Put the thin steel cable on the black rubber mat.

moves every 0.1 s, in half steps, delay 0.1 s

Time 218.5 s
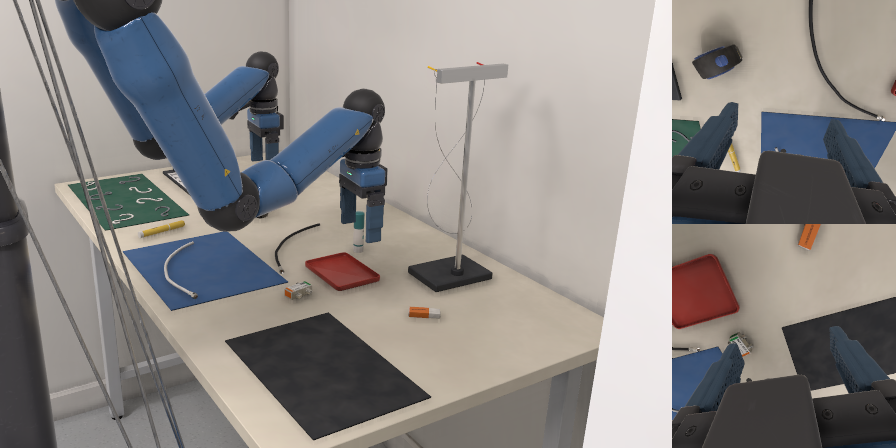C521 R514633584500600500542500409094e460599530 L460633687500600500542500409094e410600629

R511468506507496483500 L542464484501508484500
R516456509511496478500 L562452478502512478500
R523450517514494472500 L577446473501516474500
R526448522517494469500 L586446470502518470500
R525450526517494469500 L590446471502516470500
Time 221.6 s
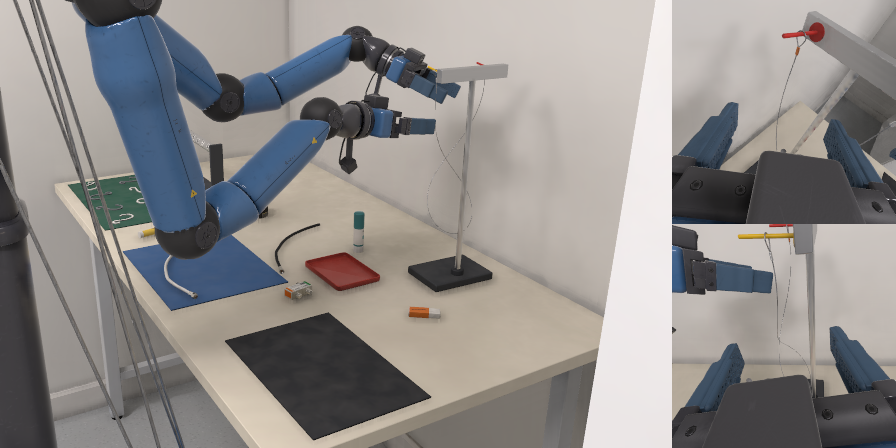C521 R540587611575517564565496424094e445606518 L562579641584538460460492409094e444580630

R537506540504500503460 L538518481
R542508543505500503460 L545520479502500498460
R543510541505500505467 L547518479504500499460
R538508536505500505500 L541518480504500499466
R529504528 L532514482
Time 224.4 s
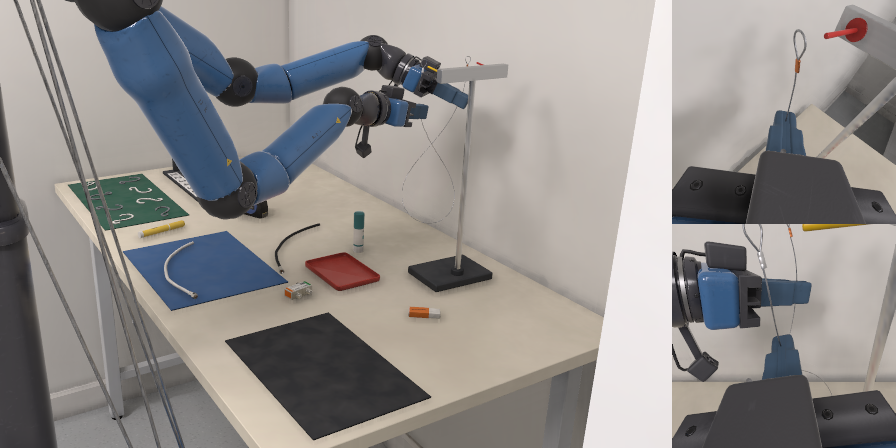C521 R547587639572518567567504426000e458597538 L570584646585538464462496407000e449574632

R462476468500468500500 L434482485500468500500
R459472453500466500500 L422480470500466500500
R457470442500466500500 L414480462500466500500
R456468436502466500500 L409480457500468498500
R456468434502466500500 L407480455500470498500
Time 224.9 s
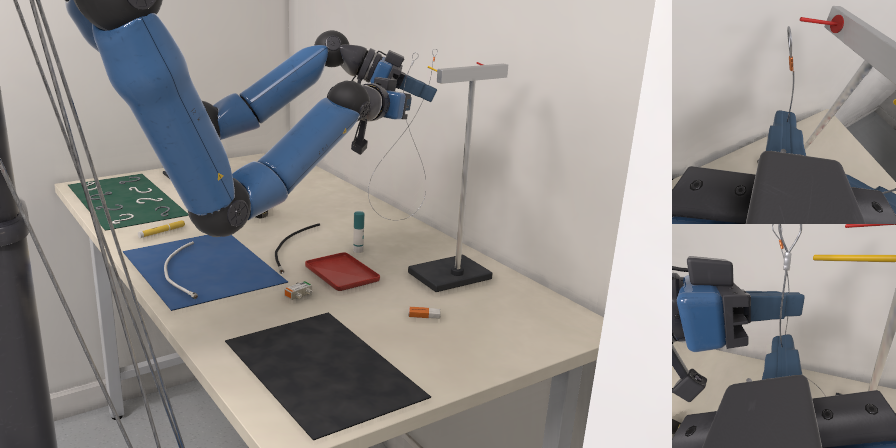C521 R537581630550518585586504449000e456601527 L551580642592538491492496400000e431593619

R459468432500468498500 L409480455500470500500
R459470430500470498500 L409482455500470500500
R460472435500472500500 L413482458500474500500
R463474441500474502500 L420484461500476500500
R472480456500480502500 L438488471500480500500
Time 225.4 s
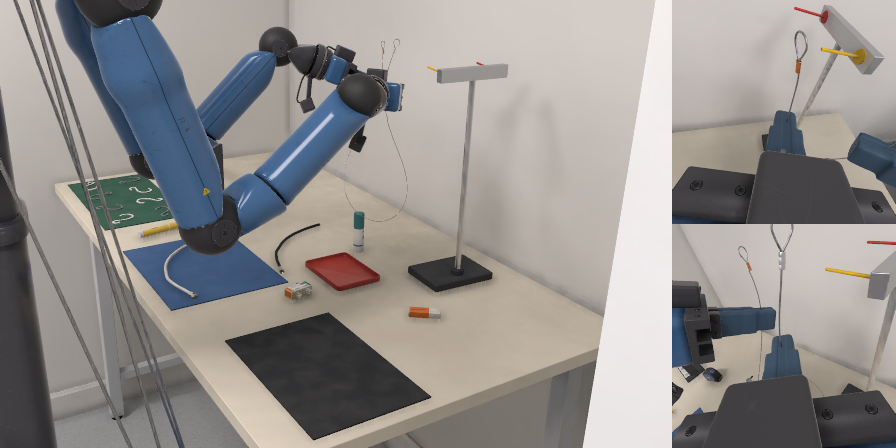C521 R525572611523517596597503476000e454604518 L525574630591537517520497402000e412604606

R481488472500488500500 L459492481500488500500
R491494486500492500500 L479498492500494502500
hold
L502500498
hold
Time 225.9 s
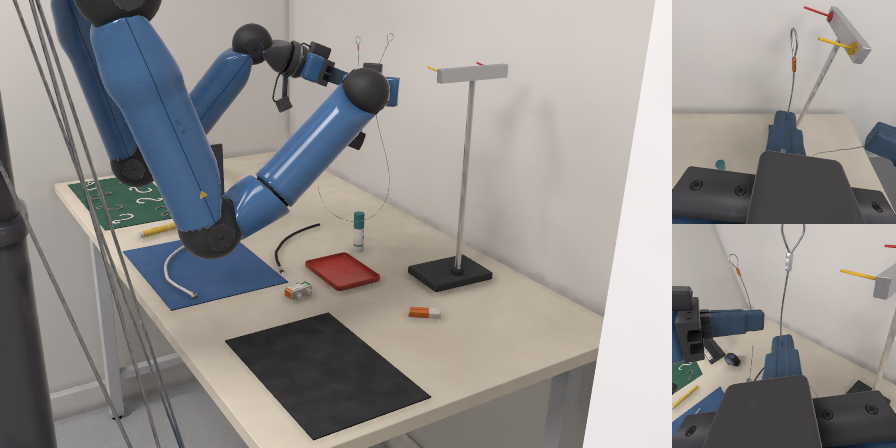C521 R520569604512517598599504487000e455604515 L514572626589538527530496405000e406606603

hold
hold
hold
R498498500 L498500498
hold
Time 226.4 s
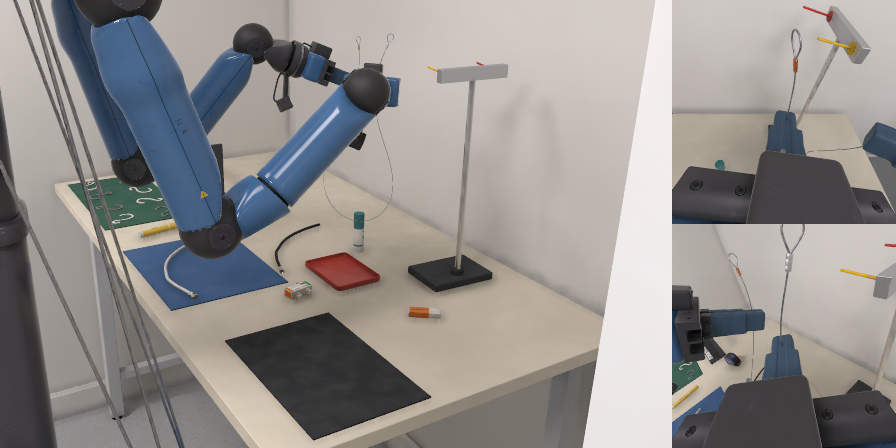C521 R520569604512517598599504487000e455604515 L515572626589538527530496405000e406606603

hold
hold
hold
hold
B499500496
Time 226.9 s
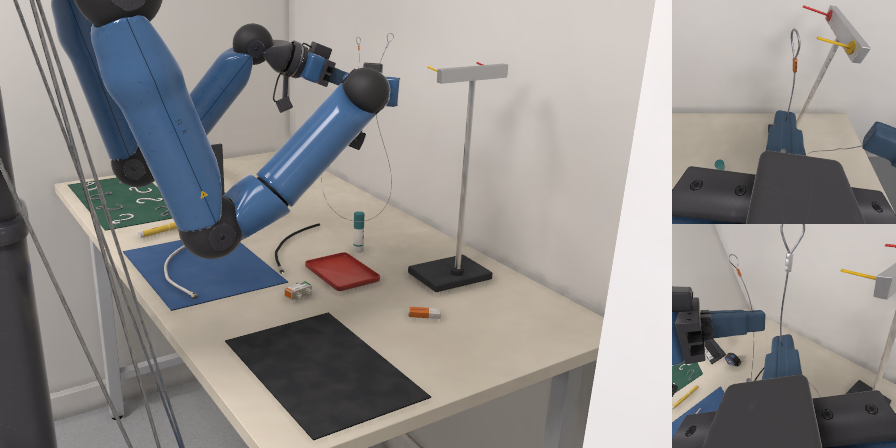C521 R520569604512517598599504487000e455604515 L515572625589538527530496405000e406606603

B498500487
B498501475
B497503464
B495504454
B494504445
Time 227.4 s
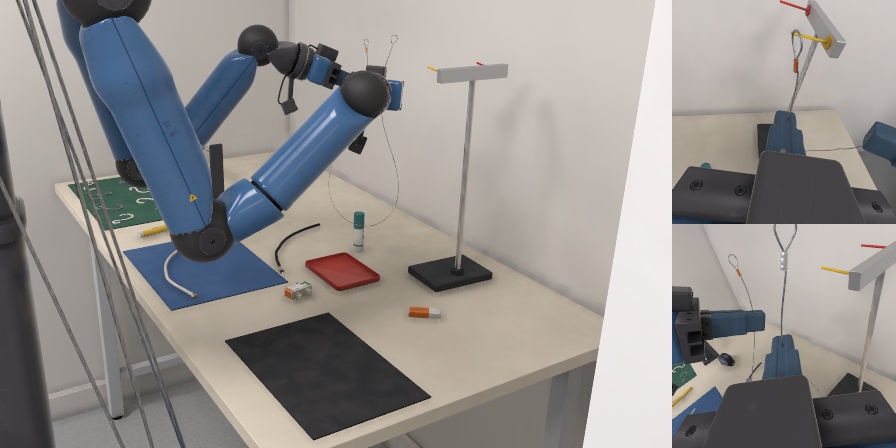C521 R523569595519517597598504480000e452604511 L519572616590538520523496403000e409606601

B494504437
R498498498 B494505431
B493505427
B493505425
B493505424
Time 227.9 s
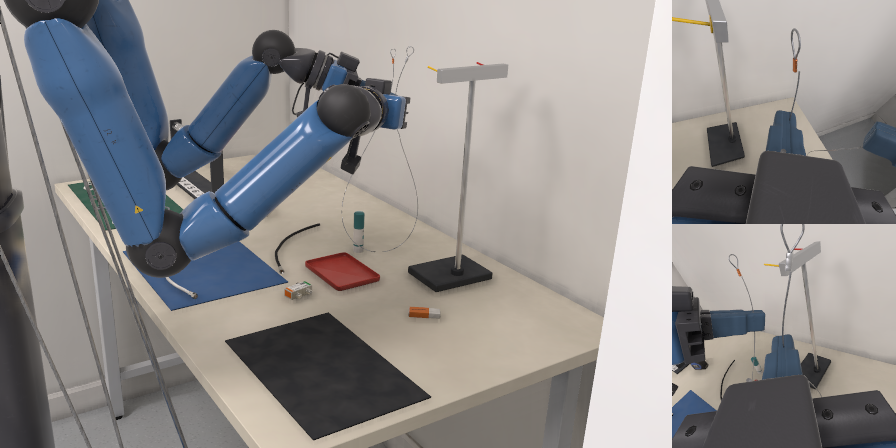C521 R528569561542517589590504456000e438604498 L529572583593538497499496400000e418606596

B493505426
B493505430
B494505436
B494504442
B495503451
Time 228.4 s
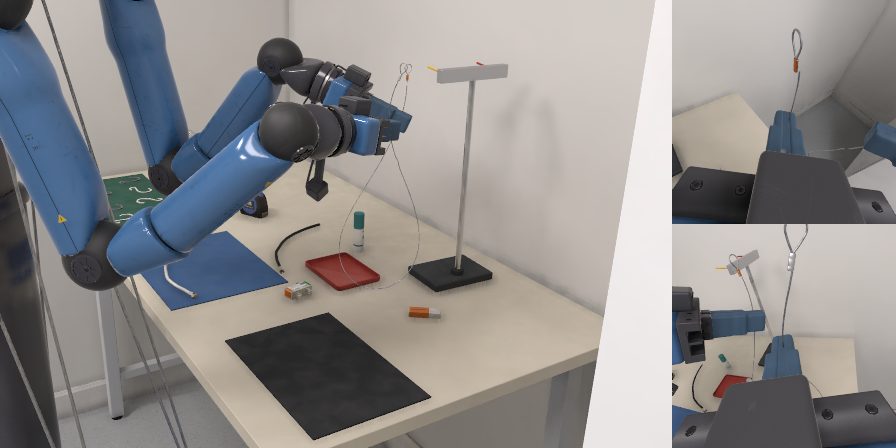C521 R523569524565517574575504433000e419604488 L530572545588538472471497404000e428606588

B496502461
B498502472
B499501483
hold
hold
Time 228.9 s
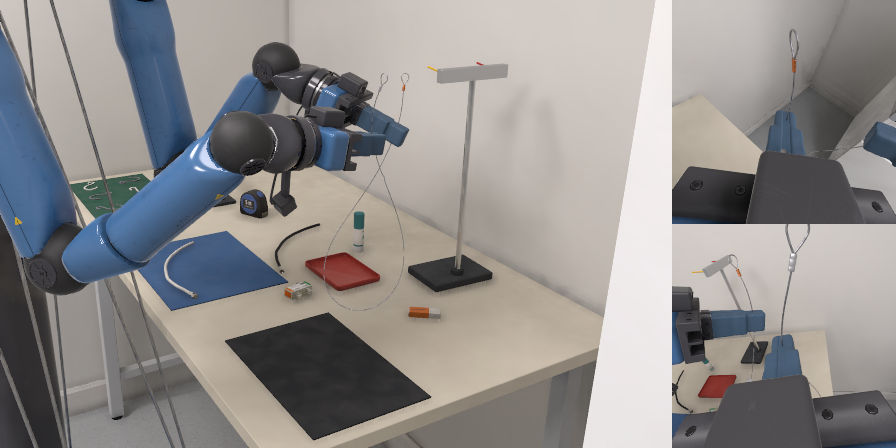C521 R517569507574517564565504424000e409604485 L527572526584538461459497409000e431606582

hold
hold
L498498500
hold
hold
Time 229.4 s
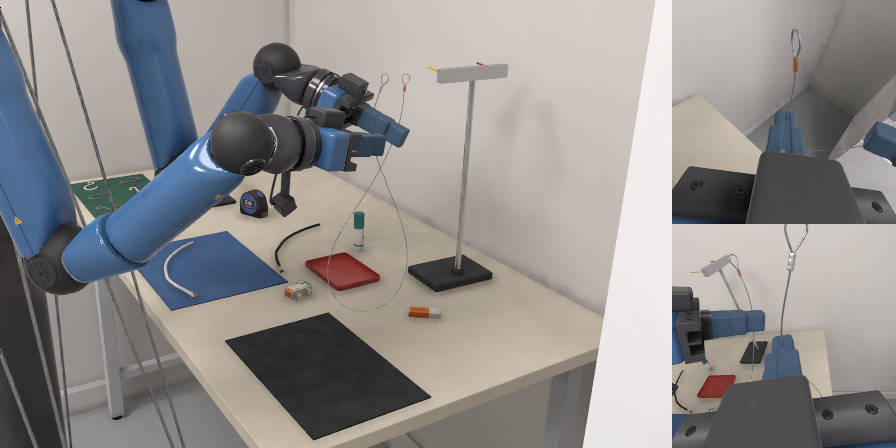C521 R517569507575517564565504424000e409604485 L527572526584538460459496409000e431606582

hold
hold
hold
hold
hold
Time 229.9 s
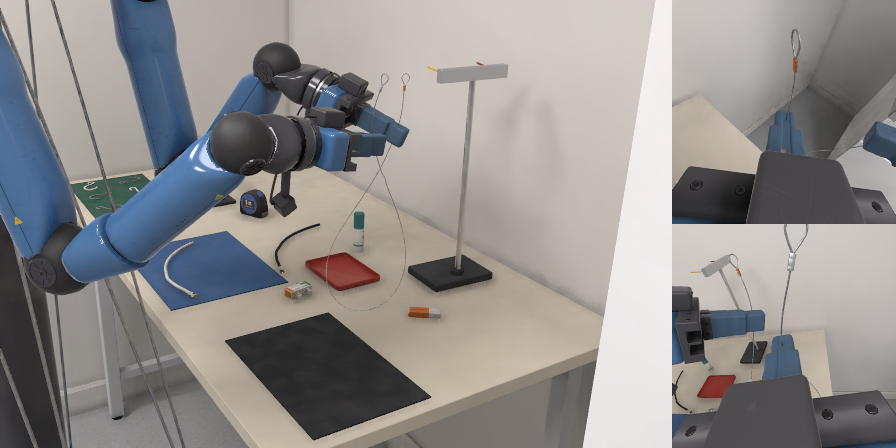C521 R517569507575517564565504424000e409604485 L527572526584538460459496409000e431606582

hold
hold
R500500502 L500500502
R494506507502500498500 L497504505502500498500
R489512512506500499500 L494508511506500499500
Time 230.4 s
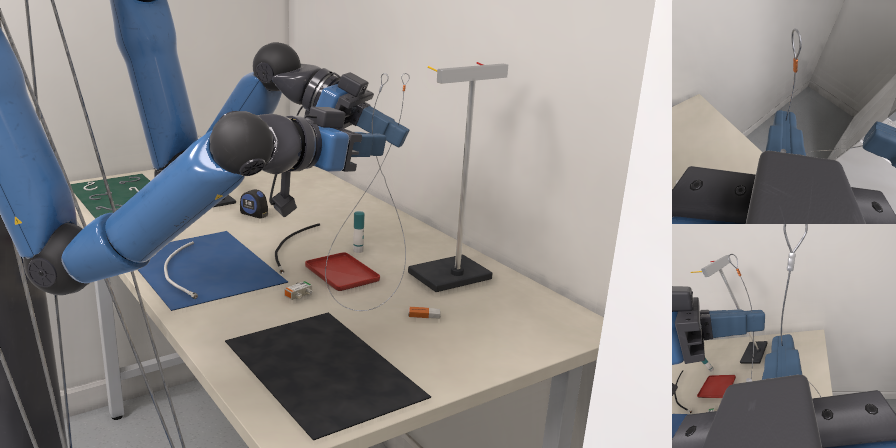C521 R517569507575517564565504424000e409604485 L527572526584538460459496409000e431606582

R481522523513498498500 L488516520513498498500
R472532535519498498500 L482524529519498498500
R462546547525498497500 L476534538525498497500
R454554556531498498500 L472538545528498493500
R451560559535498501500 L470544549530500494500
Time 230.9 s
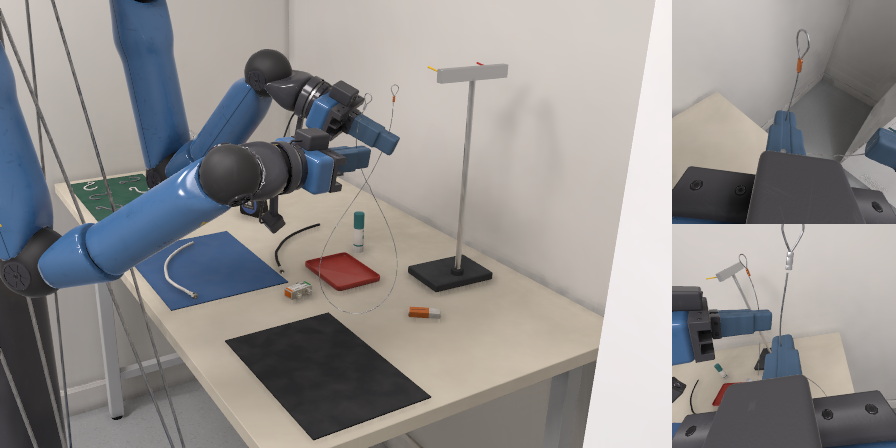C521 R511577515574507567566514426000e396607489 L523578533585541467460511409000e425607587

R450562563536498503500 L469546551532502494500
R450562563536496505500 L472548549532502492500
R451564561535496507500 L472552545532502492500
R456566558535496509500 L475554544530502492500
R458566555534494513500 L477554542528502493500
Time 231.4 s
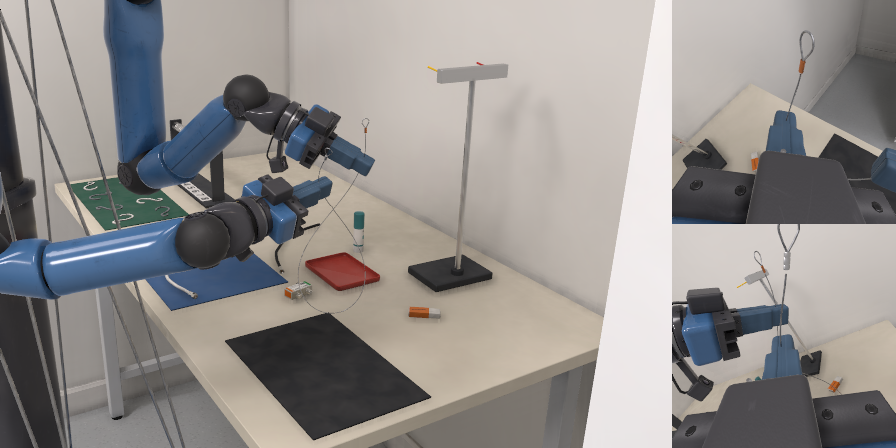C521 R497594532572486568566540437000e375608491 L515591546588543479460540417000e409608598

R459566551531492517500 L480556539527500495500
R462566547529492520500 L483558533527500497500
R467562540528490524500 L486558528524498501500
R471560531525490526500 L489558522522494504500
R476558520521490529500 L493558515519490508500
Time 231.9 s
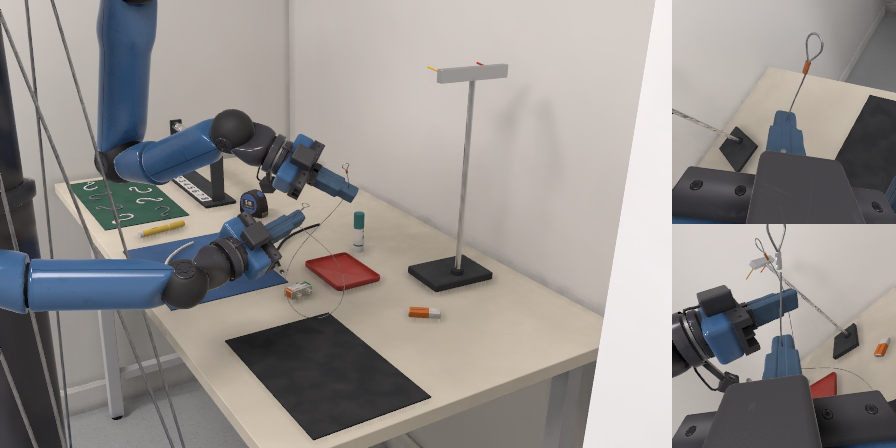C521 R486613546571479567560567457000e369607487 L510607556589544490462561431000e396605607

R480554510516490532500 L498556508516488511500
R486550497512494533500 L502554500515486517500
R492546488509500535500 L506552493514484521500
R498542479509506535500 L509550484514486523500
R504540472510510533500 L513550478511490525500
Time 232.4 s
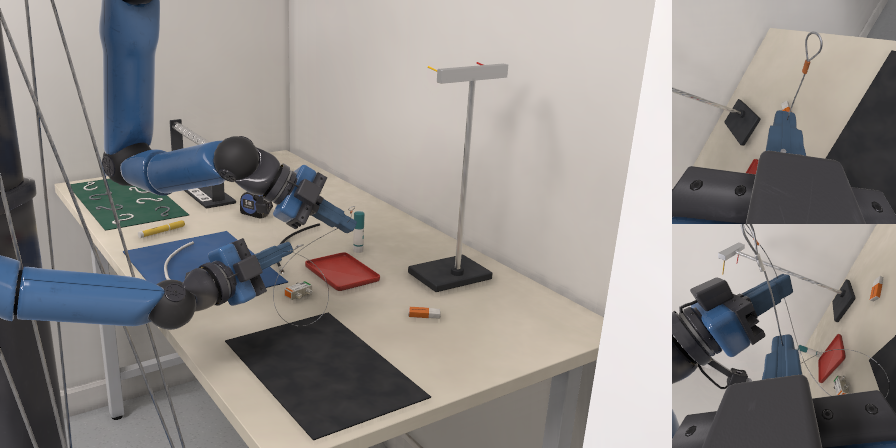C521 R482627547572491568538588472000e366606486 L510623558583556508461567437000e402607605

R508538463508514532500 L514550470511490525500
R509538457505514534500 L517550465511488527500
R514540450505514536500 L521550457509488528500
R520540443505514536500 L524552452507486528500
R523542435505512534500 L527552446507486528500
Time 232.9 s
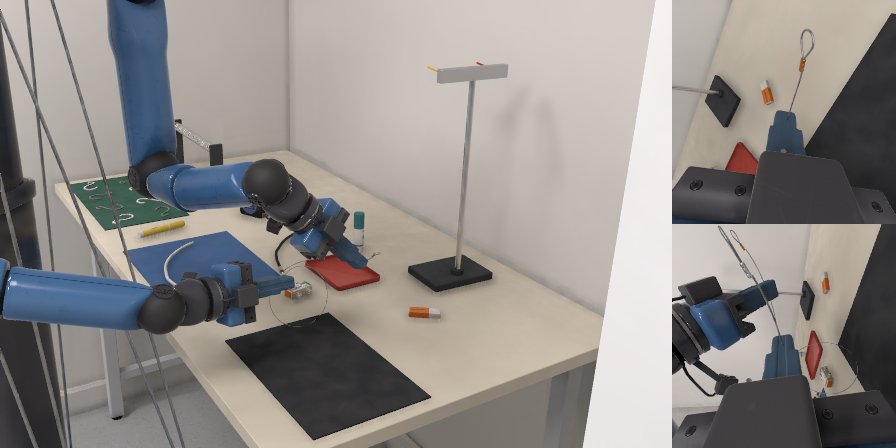C521 R484639537580511559505597476000e363606487 L514637549565572523452563439000e419608590

R526544430505512534500 L529554438506486530500
R526546432505512534500 L529554438505486527500
R523548435503512533500 L528554442503488525500
R522550443501510533500 L522558449501490525500
R516554452502508531500 L519558459502490523500
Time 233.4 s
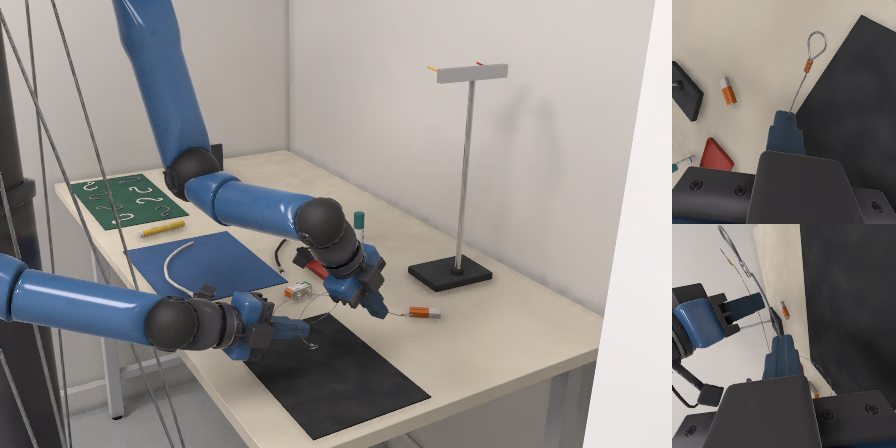C521 R491651518579534551471594482000e368607492 L522652533541584535446553435000e441600568

R508554469502508529500 L509560475500492518500
R504554482503508527500 L503558486499496514500
R499546494502504521500 L497550495498498510500
R496536499499502516500 L496536501499498506500
R496524501500502510500 L497524504499500504500
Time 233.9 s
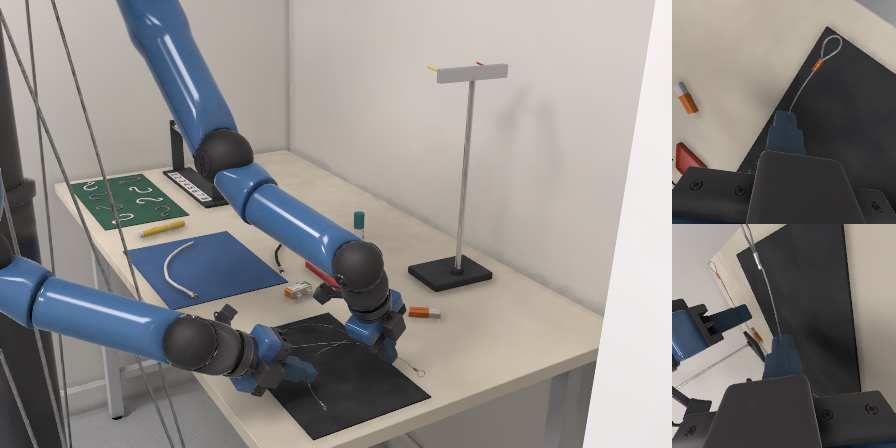C521 R493666510571552548447584486000e376608492 L525668527524589538442545432000e455589556

R497514504501502506500 L498514502498500502500
R498506502 L500506500
hold
hold
hold
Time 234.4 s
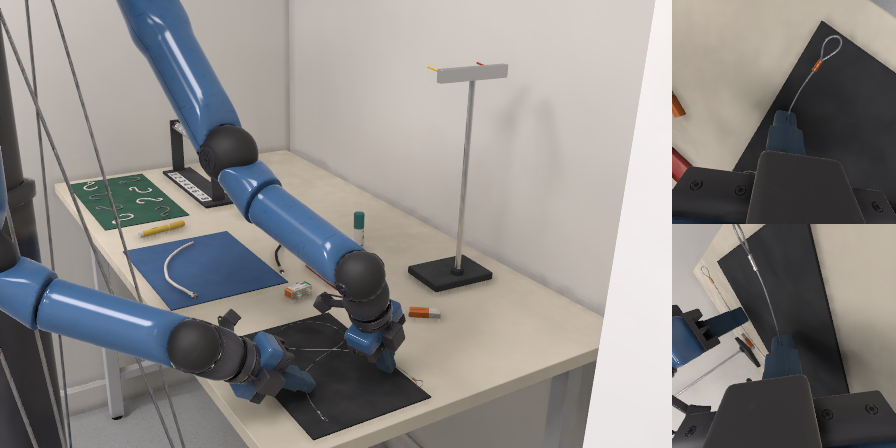C521 R492669510568556547442581487000e378608492 L524672527523590537442543431000e457587555

hold
hold
R502500500 L502500500
hold
hold
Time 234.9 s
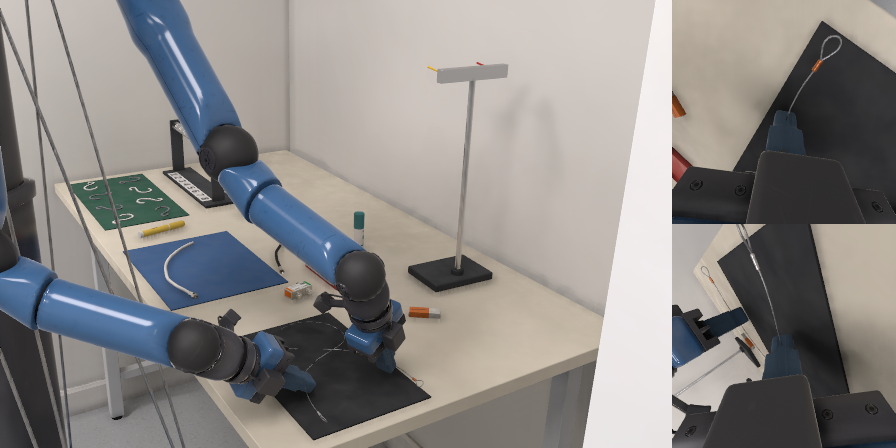C521 R492669510568556547442581487000e378608492 L524672527523590537442543431000e457587555

hold
hold
R497500504 L497500505
R494502507 L494502507
R494502509 L494504507
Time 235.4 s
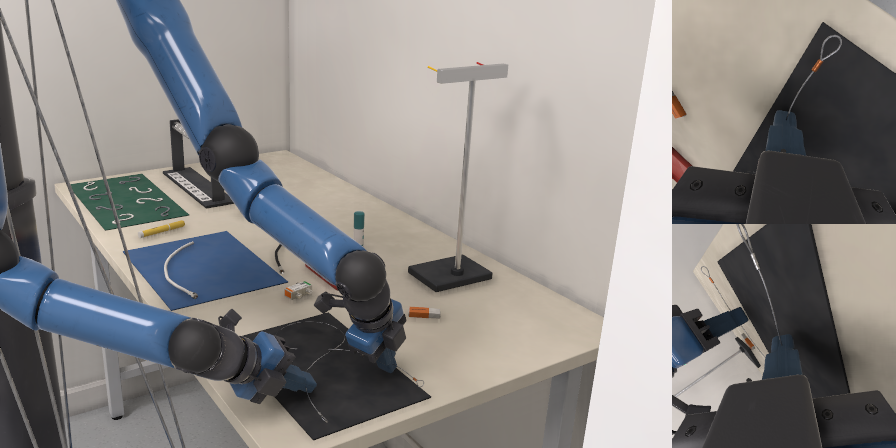C521 R492670511568556547442581487000e378608492 L524672527523590537442543431000e457588555

R496500507 L494502507
R497500504 L497502505
L500500502
hold
hold
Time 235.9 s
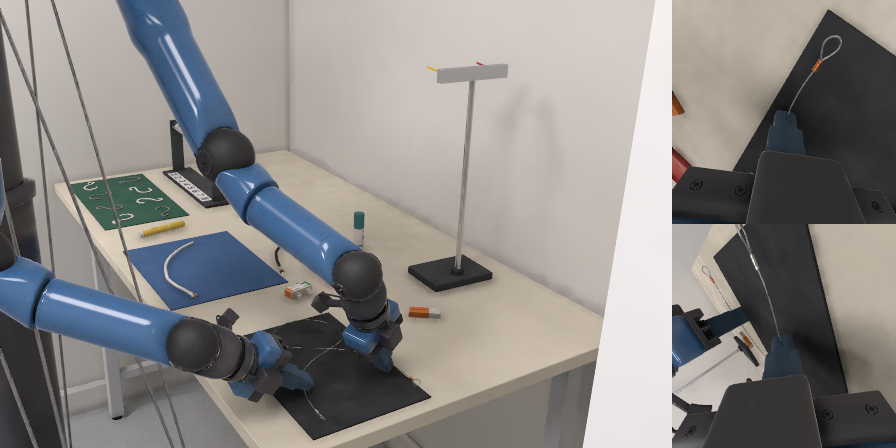C521 R491670512568556547442581487000e377608492 L524673529523590537442543431000e455589557

hold
R500500500500500500524 L500500500500500500524
hold
hold
hold
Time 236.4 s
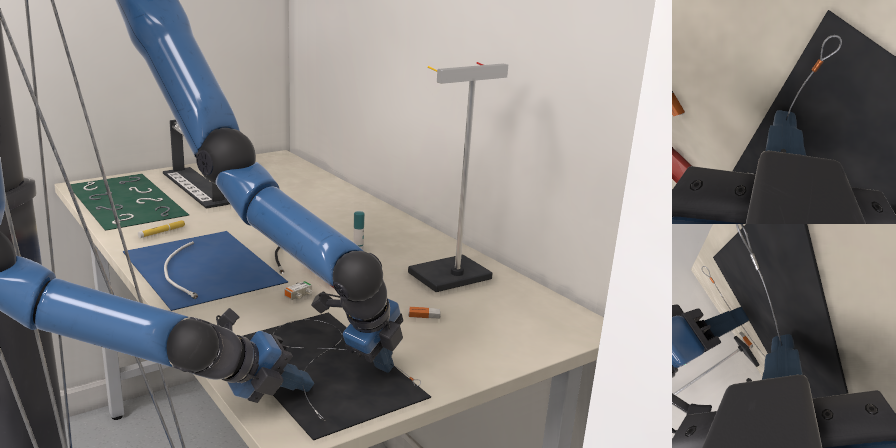C521 R491670512568556547442581487000e377608492 L524673529523590537442543431000e456589557

hold
hold
R498500500 L498500500
R495496497 L496494497
R489488494 L497486495
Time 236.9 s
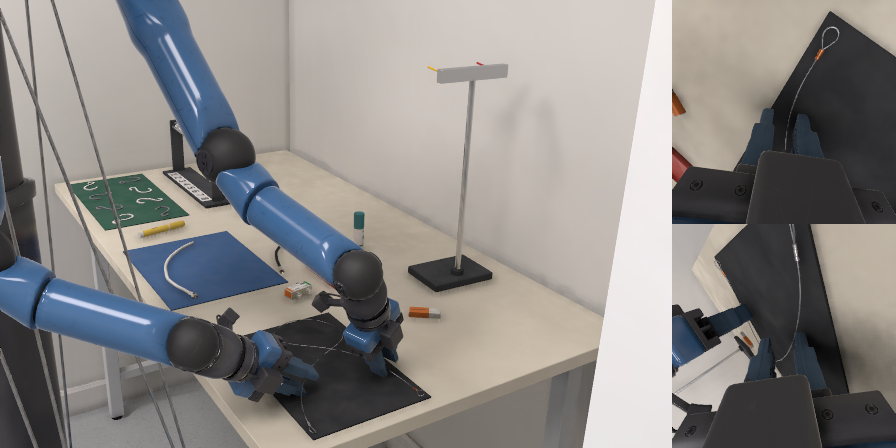C521 R492670512568556547443581487024e377608492 L524672529523590537442543431024e455589557

R484476487 L499470494
R477464481 L498458491
R472452478 L500448492
R473442474 L504440493
R475436472 L509434494
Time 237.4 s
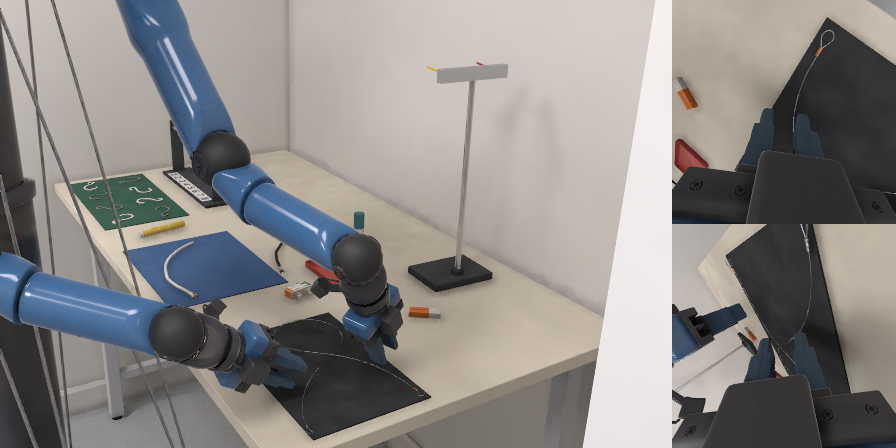C521 R486662508568556547442581487024e370607493 L523663527523590537442543431024e453591558

R477432475 L513434497
R477428475 L515432499
R477426473 L515432499
R478432475 L513438498
R482442478 L511446498
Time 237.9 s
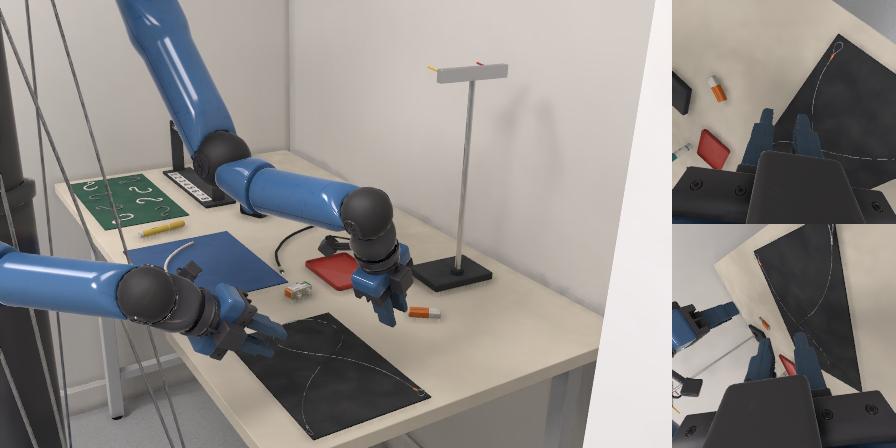C521 R479643500568556547442581487024e363606497 L527645526523590537442543431024e454591558

R485458485 L507460497
R490474490 L504474499
R497486495 L502486498
hold
hold
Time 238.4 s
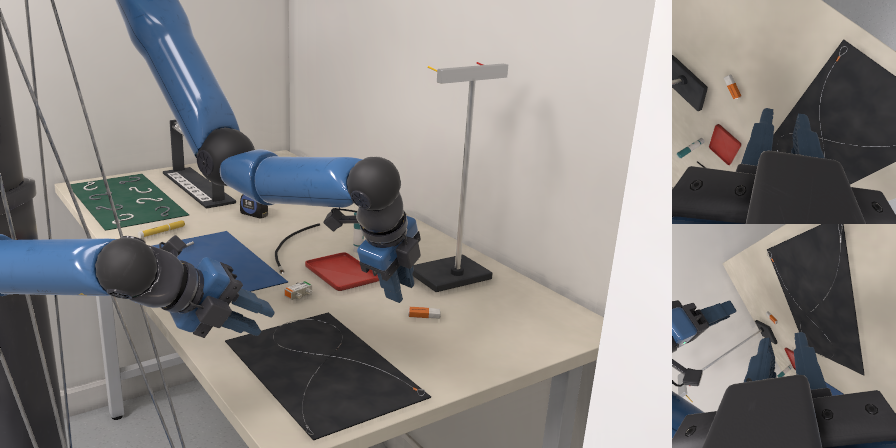C521 R476633496568556547442581487024e362605500 L528635525523590537442543431024e456589557

hold
hold
hold
hold
hold
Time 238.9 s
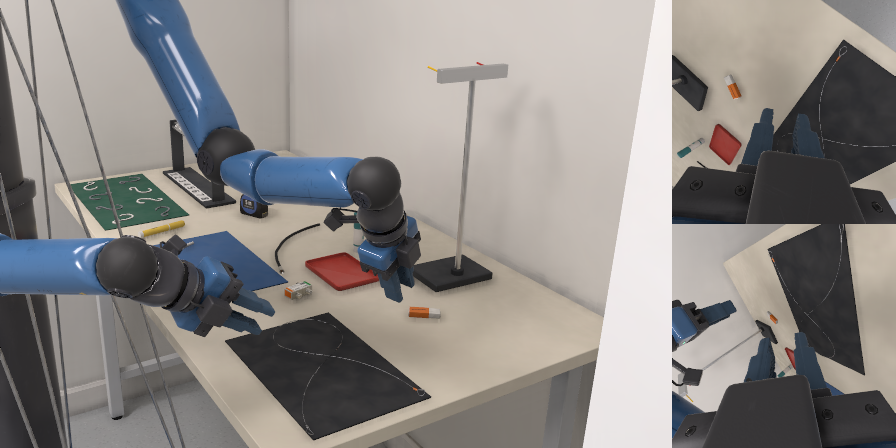C521 R476632496568556547442581487024e362605500 L528635525523590537442543431024e456589557

hold
hold
hold
hold
hold
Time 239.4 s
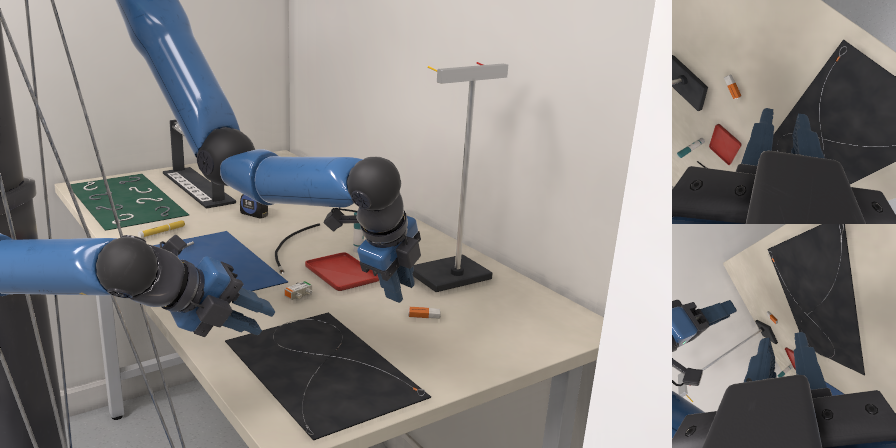C521 R476632496568556547442581487024e362605500 L528635525523590537442543431024e456589557

done
